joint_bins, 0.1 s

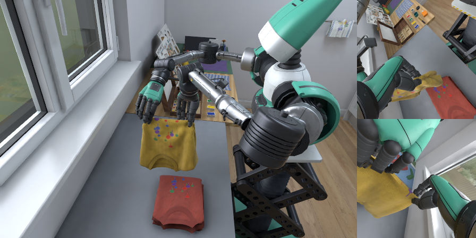R joints 96 26 -84 90 104 -40 -37, 527 120 288, 26 31 -92, -2 95 31, 1, tips 14 37 125, 21 52 126, 7 54 128, -13 47 122, -28 49 109. L joints 130 57 -109 123 120 -67 -30, 373 116 290, 2 24 -97, 0 97 24, 0, tips 14 -36 124, 21 -52 126, 5 -51 126, -13 -48 122, -28 -49 110. Torso joints 236. Base. Camera 356 834 783, 7 -83 -56, -99 -11 4

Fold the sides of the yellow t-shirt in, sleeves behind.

128 132 129 127 131 121 123 0 128 128 128 128 128 128 128 128 128 128 128 128 128 128 128 125 120 129 124 129 134 130 0 128 128 128 128 128 128 128 128 128 128 128 128 128 128 128 128 128 128 128
